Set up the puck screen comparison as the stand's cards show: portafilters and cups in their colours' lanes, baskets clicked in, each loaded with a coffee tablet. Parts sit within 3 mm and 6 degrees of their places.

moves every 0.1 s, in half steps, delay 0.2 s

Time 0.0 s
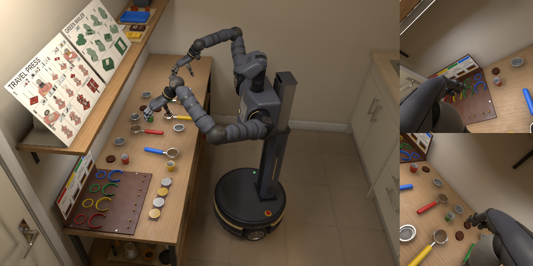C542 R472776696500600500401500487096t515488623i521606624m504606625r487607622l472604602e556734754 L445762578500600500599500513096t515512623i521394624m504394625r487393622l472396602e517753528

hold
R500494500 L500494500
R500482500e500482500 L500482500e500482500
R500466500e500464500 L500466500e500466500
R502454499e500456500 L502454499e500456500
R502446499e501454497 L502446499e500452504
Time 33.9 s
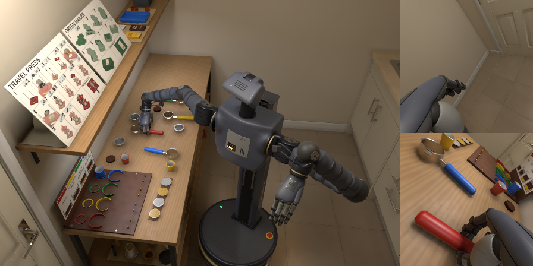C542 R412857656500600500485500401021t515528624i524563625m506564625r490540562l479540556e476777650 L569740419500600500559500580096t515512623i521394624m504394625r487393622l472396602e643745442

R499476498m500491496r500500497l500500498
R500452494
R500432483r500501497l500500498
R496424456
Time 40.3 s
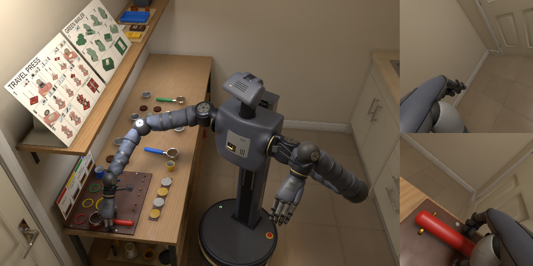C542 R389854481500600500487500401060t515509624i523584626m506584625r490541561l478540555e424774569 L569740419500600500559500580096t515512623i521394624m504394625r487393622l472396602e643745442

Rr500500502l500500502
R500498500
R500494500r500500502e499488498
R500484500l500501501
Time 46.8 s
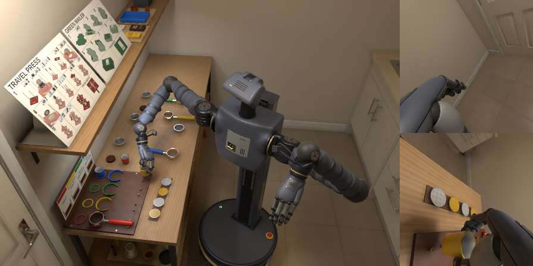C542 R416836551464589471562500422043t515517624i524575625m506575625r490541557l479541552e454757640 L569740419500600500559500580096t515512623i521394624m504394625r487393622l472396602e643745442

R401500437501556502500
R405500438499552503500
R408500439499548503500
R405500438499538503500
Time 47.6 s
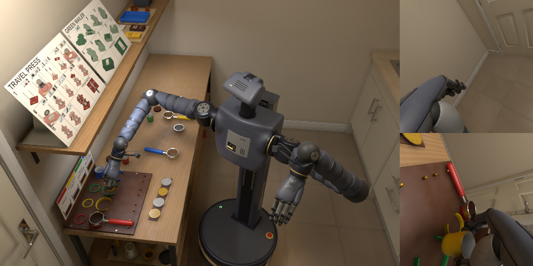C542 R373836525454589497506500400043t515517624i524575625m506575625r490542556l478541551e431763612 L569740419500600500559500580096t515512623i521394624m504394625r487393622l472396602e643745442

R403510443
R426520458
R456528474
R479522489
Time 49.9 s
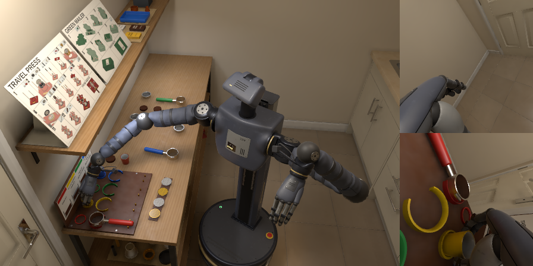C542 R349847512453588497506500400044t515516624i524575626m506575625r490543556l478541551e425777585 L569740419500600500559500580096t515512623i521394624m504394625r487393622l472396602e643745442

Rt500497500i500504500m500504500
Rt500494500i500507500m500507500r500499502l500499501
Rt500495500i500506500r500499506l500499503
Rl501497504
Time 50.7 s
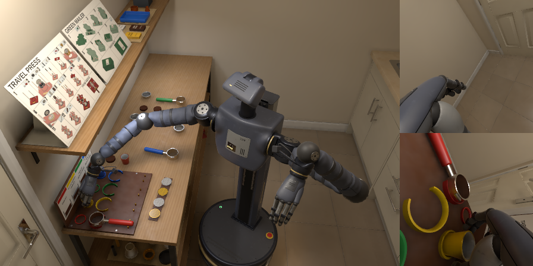C542 R349847512453588497506500400060t515509624i524584626m506584625r490540563l479539557e425777585 L569740419500600500559500580096t515512623i521394624m504394625r487393622l472396602e643745442

R500494500r500500502l500500502
R500490500r500500502
R501474502500504500500
R502452506499508498500r500500501
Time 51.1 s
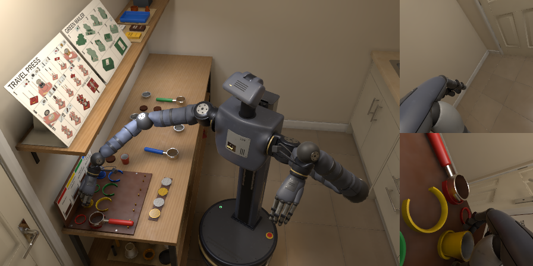C542 R349846512453588497506500400060t515509624i524584626m506584625r490540565l478539559e425776585 L569740419500600500559500580096t515512623i521394624m504394625r487393622l472396602e643745442

R506440528500520496500
R516442558500536494500
R523456581499548492500
R525474589496552491500
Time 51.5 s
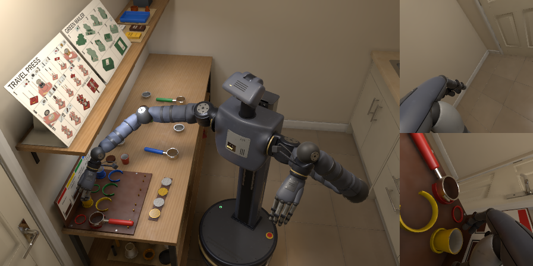C542 R352834521456590506486500401060t515509624i524584626m506584625r490540566l478539559e425768595 L568740419500600500559500580096t515512623i521394624m504394625r487393622l472396602e643745442

R525488589496554491500
R525494589496554491500
R523498588496552491500
R522498590495552491500
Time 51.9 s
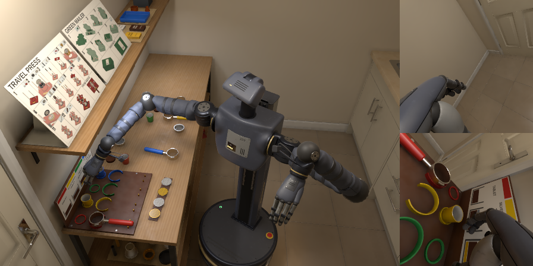C542 R357831538466592518453500412060t515509624i524584626m506584625r490540566l478539559e430762611 L568740419500600500559500580096t515512623i521394624m504394625r487393622l472396602e643745442

R524498589495554491500
R524500589493554494500
R524500591493552494500e532490545
R526500595493552494500e536494548 Le499504498
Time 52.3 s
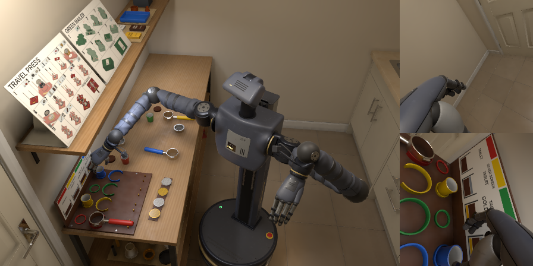C542 R363831558479595525423500437060t515509624i524584626m506584625r490540566l478539559e437759622 L569740419500600500559500580096t515512623i521394624m504394625r487393622l472396602e643745442

R525504593492550495500
R523510588492546497500
R519520572497534497500
R511524545497520499500
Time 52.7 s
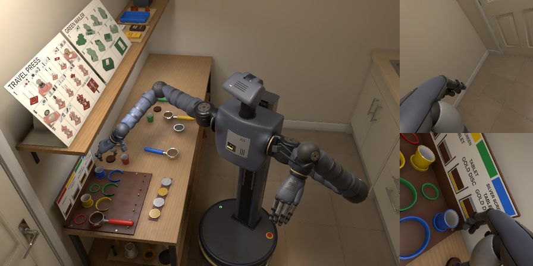C542 R369832578492597524405500469060t515509624i524584626m506584625r490540566l478539559e445757632 L569740419500600500559500580096t515512623i521394624m504394625r487393622l472396602e643745442

R506522521
R503510507500502500500
hold
hold
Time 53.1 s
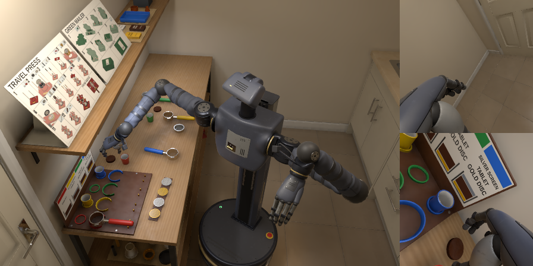C542 R371836584494597524402500478060t515509624i524584626m506584625r490540566l478539559e447756634 L568740419500600500559500580096t515512623i521394624m504394625r487393622l472396602e643745442

hold
B500500496
B500500485
B500500470
R499500503 B500500456
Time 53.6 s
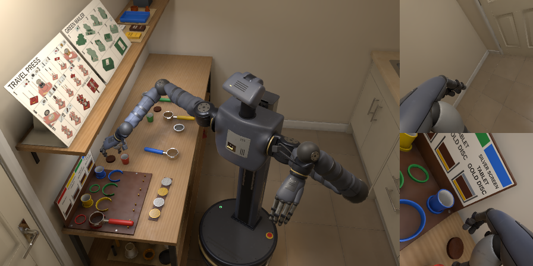C542 R371836586495597524402500479060t515509624i524584626m506584625r490540566l478539559e448756636 L568740419500600500560500580096t515512623i521394624m504394625r487393622l472396602e641745440

R498502505 L496498501 B500500445
R500502504499502498500 L496500501 B500500436
B500500430
L498500501 B500500428
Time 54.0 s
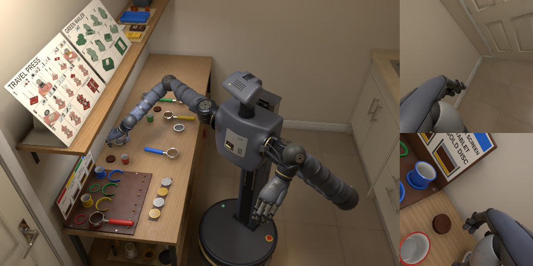C542 R377836612498597524400500493060t515509624i524584626m506584625r490540566l478539559e462756652 L548740420500600500571500571096t515512623i521394624m504394625r487393622l472396602e621745429

R501498502 B500500428
B500500431
B500500437
R499500498 B500500447
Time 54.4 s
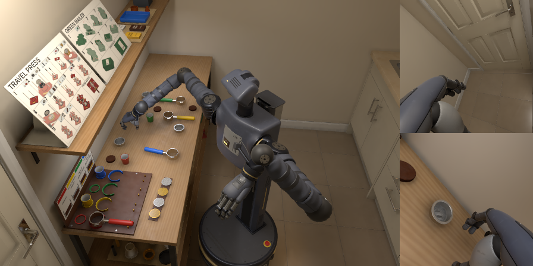C542 R394836651504597524401501515060t515509624i524584626m506584625r490540566l478539559e485756671 L519740426500600500584500554096t515512623i521394624m504394625r487393622l472396602e592745419

L504500499 B500500459
R500500496 B500500472
R500498496 B500500486
R499498496 L503500497
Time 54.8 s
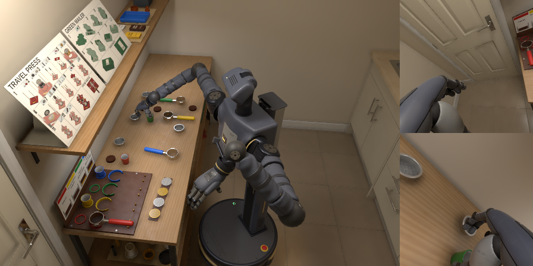C542 R410836675508597523404501530060t515509624i524584626m506584625r490540566l478539559e501756680 L500740433500600500591500541096t515512623i521394624m504394625r487393622l472396602e574745416

hold
hold
R500500500
hold
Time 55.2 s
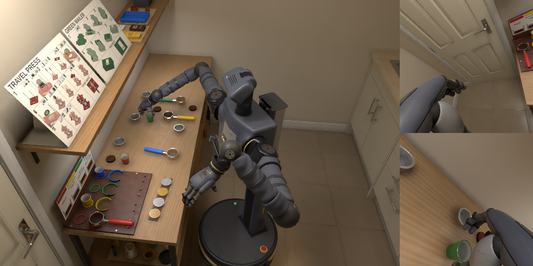C542 R411836676508597523405501531060t515509624i524584626m506584625r490540566l478539559e501756681 L499740434500600500592500539096t515512623i521394624m504394625r487393622l472396602e574745416

hold
hold
R506500515500506500500
R515500535498514501500
R525500559494526502500
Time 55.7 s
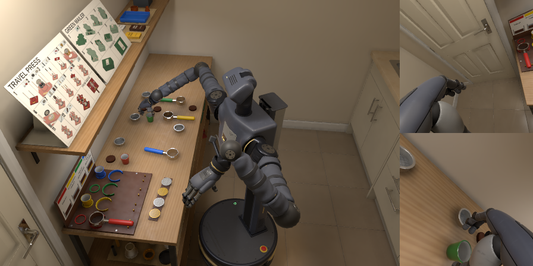C542 R411836677508597523405501532060t515509624i524584626m506584625r490540566l478539559e501756681 L499740434500600500592500540096t515512623i521394624m504394625r487393622l472396602e574745416

R530500574493538503500
R537498584493546505500
R537498586493550505500
R538500588494552507500
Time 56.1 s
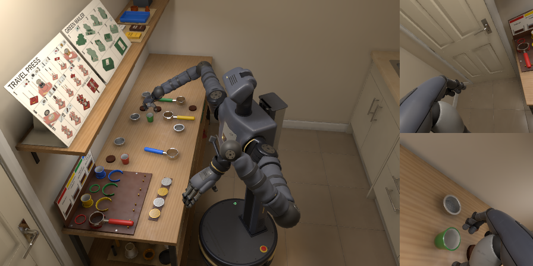C542 R418836692511598515417501556060t515509624i524584626m506584625r490540566l478539559e506755682 L499740434500600500592500540096t515512623i521394624m504394625r487393622l472396602e574745416

R535500585496552506500
R537500584496552506500e507504502
R536500583497552508500e503506501
R537500584497552508500e498508501
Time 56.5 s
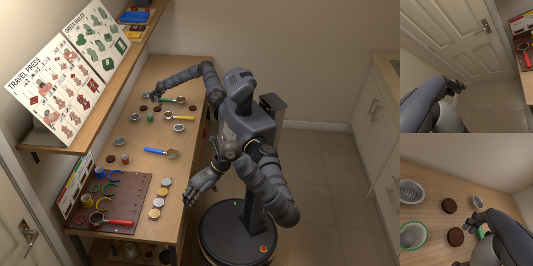C542 R426836710511599507445500583060t515509624i524584626m506584625r490540566l478539559e508755682 L499740434500600500592500540096t515512623i521394624m504394625r487393622l472396602e574746416

R537500584497552508500
R539502586499552509500
R537506584499550509500
R535518581501548508500
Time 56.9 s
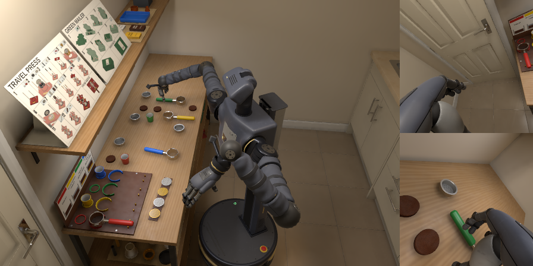C542 R434836729506600501481500598060t515509624i524584626m506584625r490540566l478539559e508756682 L499740434500600500592500540096t515512623i521394624m504394625r487393622l472396602e574745416

R532528571500544506500
R521532550501528504500
R510530526501514502500
R505518509501506502500
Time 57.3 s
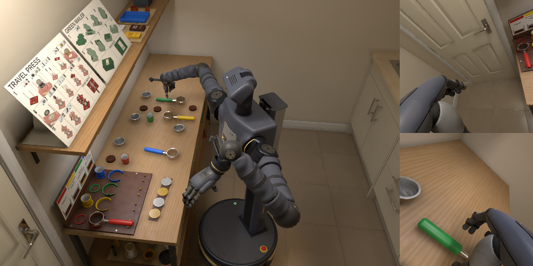C542 R440842743501600499512501599060t515509624i524584626m506584625r490540566l478539559e500758680 L499740434500600500592500540096t515512623i521394624m504394625r487393622l472396602e574745416

R503506503
hold
hold
R499518498t500504500i500496500m500496500
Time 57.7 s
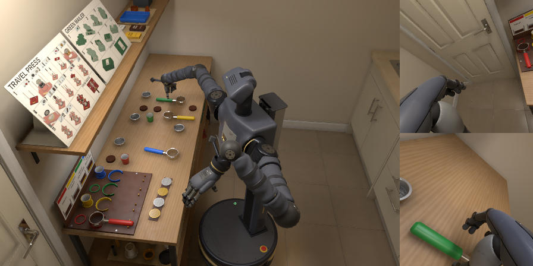C542 R441844745500600500514500599060t515509624i524584626m506584625r490540566l478539559e497759679 L499740434500600500592500540096t515512623i521394624m504394625r487393622l472396602e574745416

R499536498t500505500m500495500
R500546500t500505500i500495500m500495500
R500548500t500504500i500495500m500495500
R500538500t500504500
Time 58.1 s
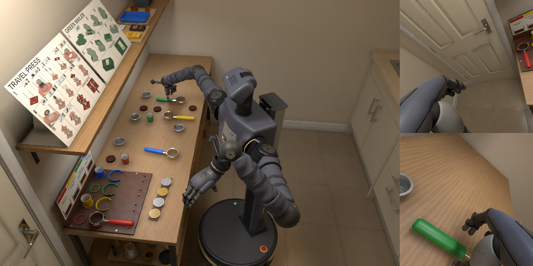C542 R441852745500600500514500599051t515514624i524579626m506579625r490540566l478539559e493760678 L499740434500600500592500540096t515512623i521394624m504394625r487393622l472396602e574745416

R500524500t500505499m500497499
R500510500t500502500m500499500
R501502502502500499500
R500500500
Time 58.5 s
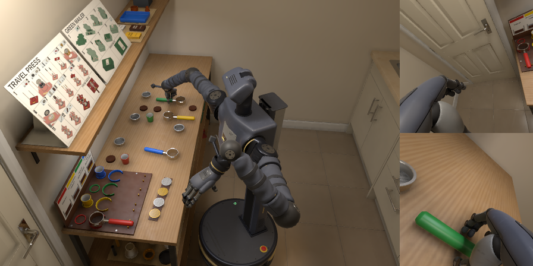C542 R441857745500600500514500599043t515518624i524576626m506576625r490540566l478539559e487763675 L498740434500600500592500540096t515512623i521394624m504394625r487393622l472396602e574745416

hold
Rt500504500i500495500m500496500
Rt500505500i500494500m500495500
Ri500494500m500495500
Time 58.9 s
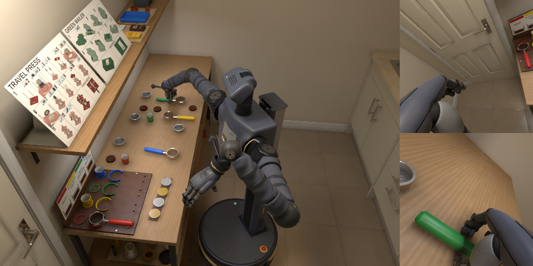C542 R441857745500600500514500599043t515518624i524575626m506575625r490540566l478539559e487763675 L499740434500600500592500540096t515512623i521394624m504394625r487393622l472396602e574745416

Rt500504500i500494500m500495500
Rt500504500i500494500m500495500
Rt500504500i500494500m500495500
Rt500504500i500494500m500495500
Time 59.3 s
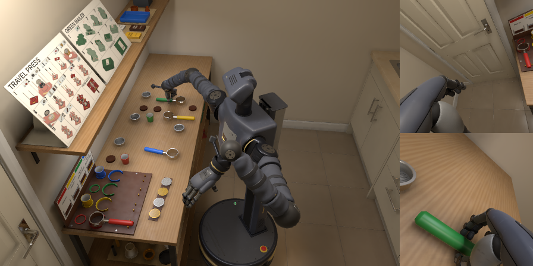C542 R441857745500600500514500599030t515523624i524567626m506568625r490540566l478539559e487763675 L499740434500600500592500540096t515512623i521394624m504394625r487393622l472396602e574745416

Rt500505500i500494500m500495500
Rt499500500i500499500m500495500
Rt500504499i499496499m500498499
Rt501513497i499493498m500496498r500500498l501500499
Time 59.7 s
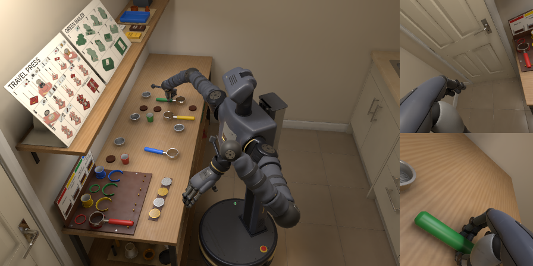C542 R441857745500600500514500599024t515524625i524563626m506563626r490540566l478539559e487763675 L499740434500600500592500540096t515512623i521394624m504394625r487393622l472396602e574745416

Rt502522493i498489496m500493496r500500497l501500497
Rt502524493i498488496m500491496
Rm499490496r500500497
R500496500i498487496r500500497l500500498
R500488500l500500498
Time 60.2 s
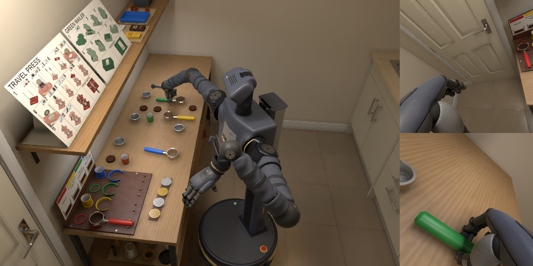C542 R441857745500600500514500599021t515527624i524562626m506563625r490540563l479539556e487763675 L499740434500600500592500540096t515512623i521394624m504394625r487393622l472396602e574745416

R502476499r500500497l500501498
R502454493498492501500e544476520 Le501500502
R500432483498484501500m500491496r500501497l500501498
R494420457500472500500
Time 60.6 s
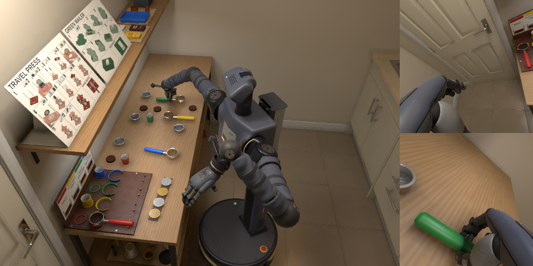C542 R441853744500600499512500599021t515527624i523562626m506563625r490540559l479540554e492760678 L498740434500600500592500540096t515512623i521394624m504394625r487393622l472396602e574745416

R484426425500462500500
R477444400500456500500r500501498l500501498
R476466387500456500500
R474484382500454500500e540486504
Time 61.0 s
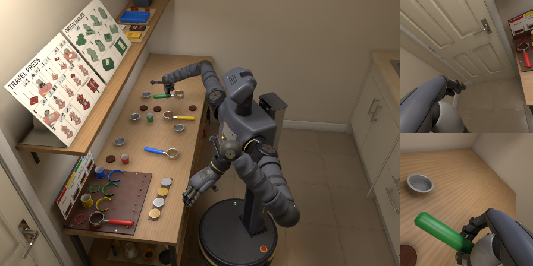C542 R437837727500600500482500598021t515527624i524562626m506563625r490541557l478541552e509751682 L499740434500600500592500540096t515512623i521394624m504394625r487393622l472396602e574745416

R476494381498454501500r499502499
R476500381498452501500
R478500380498452501500
R475500379498450501500
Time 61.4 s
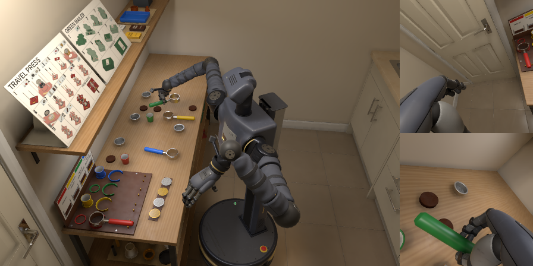C542 R432836701500600501449499586021t515527624i524562626m506563625r490543556l478542551e515749682 L499740434500600500592500540096t515512623i521394624m504394625r487393622l472396602e574745416

R476498381497450499500
R476498381497450499500
R476498383500450500500e485512499
R476498381500450500500
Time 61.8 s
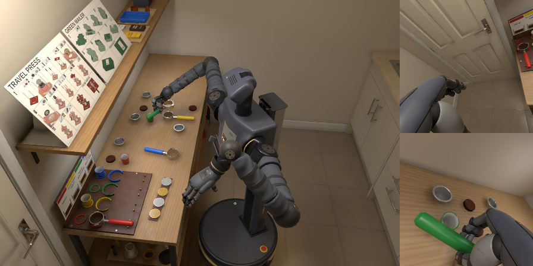C542 R427836678500600500424500565021t515527624i524562626m506563625r490543556l478542551e514748682 L498740434500600500592500540096t515512623i521394624m504394625r487393622l472396602e574745416

R476498381498450501500
R476498383498450501500
R476498383500448500500
R476498381500448500500
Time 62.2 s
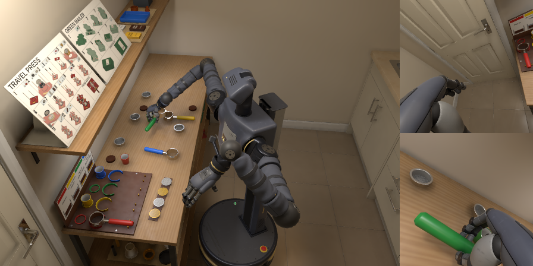C542 R421836653500600500405500532021t515527624i524562626m506563625r490543556l478542551e507751682 L498740434500600500592500540096t515512623i521394624m504394625r487393622l472396602e574746416

R476498381498448501500
R476496383498450501500
R476496383500450500500
R476498381500448500500
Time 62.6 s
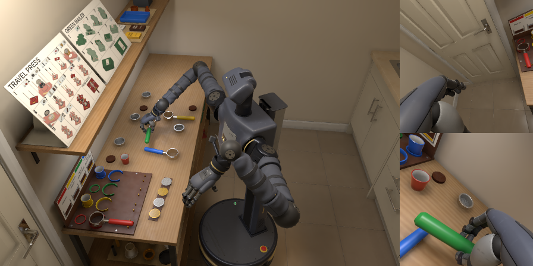C542 R416836627500600500400500494021t515527624i524562626m506563625r490543556l478542551e495756679 L498740434500600500592500540096t515512623i521394624m504394625r487393622l472396602e574746416

R474498382497450499500
R476496383497450499500
R476496383500450500500e427526455
R476496383501450502500e423522444
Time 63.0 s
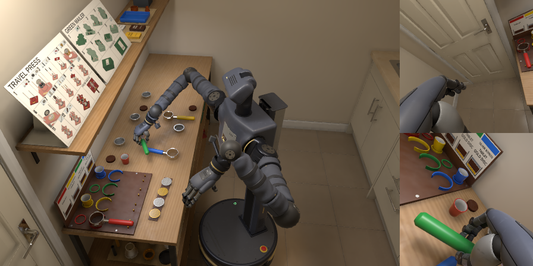C542 R411836601501600500410501457021t515527624i524562626m506563625r490543556l478542551e480763672 L498740434500600500592500540096t515512623i521394624m504394625r487393622l472396602e574746416

R476496381499450503500e424522437
R476498383498452501500e425522428
R475496383500452500500
R476496383500454500500
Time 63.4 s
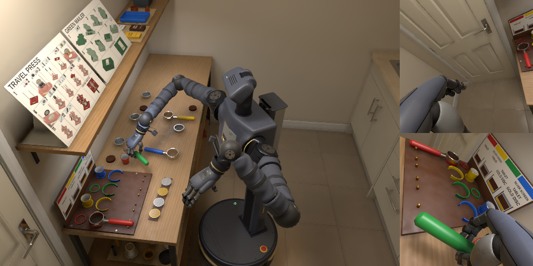C542 R404836572501600500435500424021t515527624i524562626m506563625r490543556l478542551e464768658 L498740434500600500592500540096t515512623i521394624m504394625r487393622l472396602e574745416

R476498383498454501500
R476504383499454503500
R477512385501456502500
R480526396500460500500
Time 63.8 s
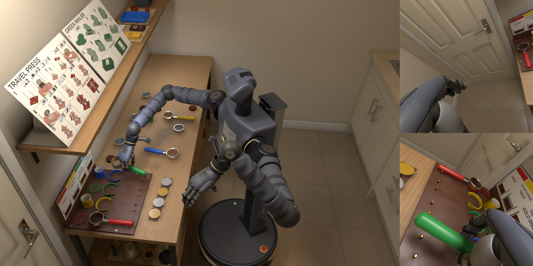C542 R399837550501600500461500408021t515527624i524562626m506563625r490543556l478542551e450773638 L498740434500600500592500540096t515512623i521394624m504394625r487393622l472396602e574745416

R483536412498464501500
R490540446499476503500e487526428
R495536476499488503500e496518461
R497520497
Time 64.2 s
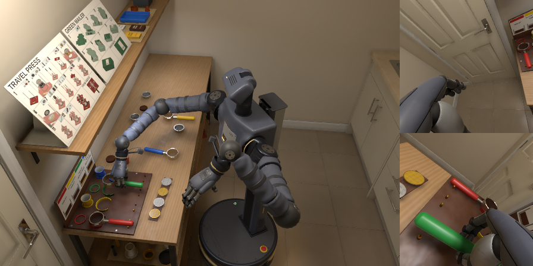C542 R396844531501600500486500401021t515527624i524562626m506563625r490543556l478542551e444780616 L498740433500600500592500540096t515512623i521394624m504394625r487393622l472396602e574745416

hold
R501496502501500502500
R500498500
hold
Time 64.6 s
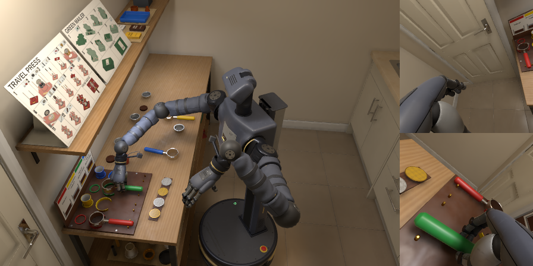C542 R396847530500600500488500401021t515527624i524562626m506563625r490543556l478542551e444782614 L498740434500600500592500540096t515512623i521394624m504394625r487393622l472396602e574745416

hold
R501506504500502500500
R502516506500504500500
R501518504
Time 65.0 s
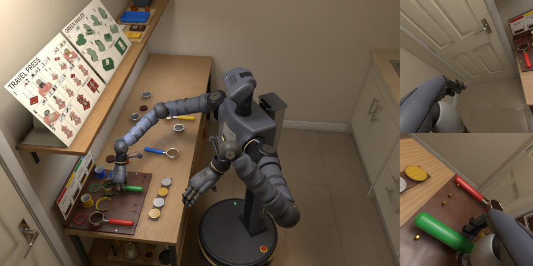C542 R395848530500600500487500401021t515527624i524562626m506563625r490543556l478542551e444782614 L498740434500600500592500540096t515512623i521394624m504394625r487393622l472396602e574745416

R501516502
R500514500
R500514500
hold
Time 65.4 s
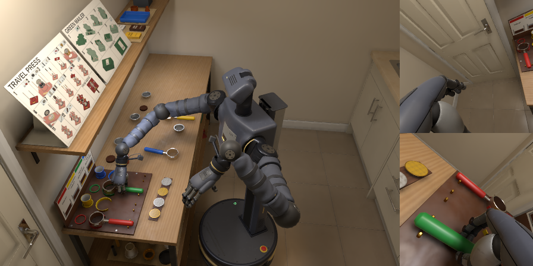C542 R395853531500600500486500401021t515527624i524562626m506563625r490543556l478542551e445784614 L498740434500600500592500540096t515512623i521394624m504394625r487393622l472396602e574745416

R502500499
hold
hold
R500500500t501512497i499494498m500496498
R500498500t499500500i500499500m500499500
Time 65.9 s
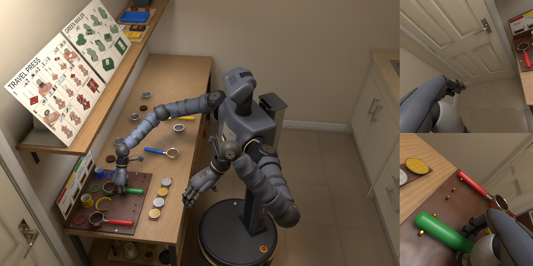C542 R395854531500600500486500401021t515527624i524562626m506563625r490543556l478542551e445785613 L498740434500600500592500540096t515512623i521394624m504394625r487393622l472396602e574745416

Rt500498500i500502500m500501500
Rt500498500i500503500m500503500
Rt500497500i500504500m500504500
Rt500494500i500510500m500508500r500499502l500499501
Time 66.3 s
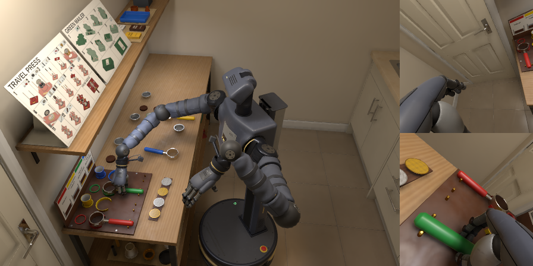C542 R395854531500600500486500401026t515524625i524564626m506565625r490543556l478542551e445785613 L499740434500600500592500540096t515512623i521394624m504394625r487393622l472396602e574745416

R501500502t500492500i500512500m500510500r501496503l501497503
Rt501495500i500509499r500499505l501498505
Ri500504499r500499504
Rr500500506
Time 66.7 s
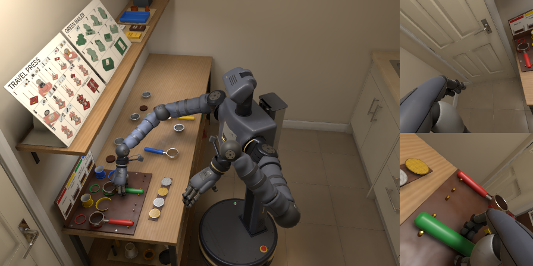C542 R395854531500600500486500401043t515517625i524576626m506575625r490540559l479539554e445785614 L499740434500600500592500540096t515512623i521394624m504394625r487393622l472396602e574745416

Rm500501500r500499505l500501503
Rt500501500
Rr500500502l500500502
R500498500l500500501
